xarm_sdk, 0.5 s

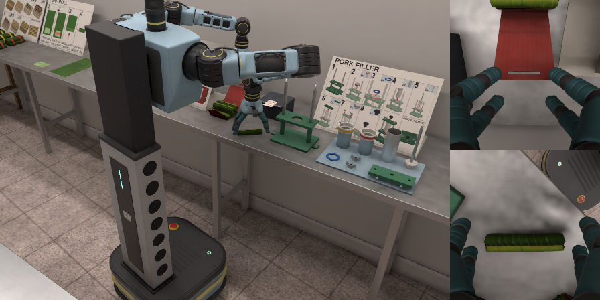R 351 -160 816, -1 0 -100, -77 64 0, 112, tips 19 -66 131, 19 66 131, -19 65 132, -19 -65 131. L 545 73 912, -7 -1 -100, -17 98 0, 49, tips 19 33 131, 19 -33 131, -19 -33 131, -19 33 131. Base. Camera -738 -1045 1639, 61 57 -55, 69 -73 0
right.set_servo_cartesian([351.4, -159.6, 816.3, 179.7, -0.1, -129.5])
right.set_gripper_position(850)
right.move_thumb(18.5, -65.6, 131.1)
right.move_index(18.6, 65.9, 130.9)
right.move_middle(-18.6, 65.1, 131.6)
right.move_ring(-18.6, -65.4, 131.0)
left.set_servo_cartesian([545.2, 72.9, 911.7, -179.9, -4.3, -170.0])
left.set_gripper_position(376)
left.move_thumb(18.6, 32.7, 131.3)
left.move_index(18.6, -33.0, 131.4)
left.move_middle(-18.6, -32.8, 131.4)
left.move_ring(-18.6, 32.8, 131.5)
base.move(0.0, 0.0, 0.0)

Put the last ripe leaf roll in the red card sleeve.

right.set_servo_cartesian([350.9, -160.3, 798.4, 179.9, 0.2, -129.5])
right.set_gripper_position(743)
right.move_thumb(18.5, -57.0, 130.9)
right.move_index(18.6, 56.8, 131.1)
right.move_middle(-18.6, 62.8, 131.2)
right.move_ring(-18.6, -62.0, 131.1)
left.set_servo_cartesian([545.1, 72.8, 911.4, -179.9, -4.3, -170.0])
left.set_gripper_position(381)
left.move_thumb(18.6, 32.9, 131.3)
left.move_index(18.6, -33.4, 131.4)
left.move_middle(-18.6, -33.5, 131.6)
left.move_ring(-18.6, 33.5, 131.6)
base.move(0.0, 0.1, 0.0)
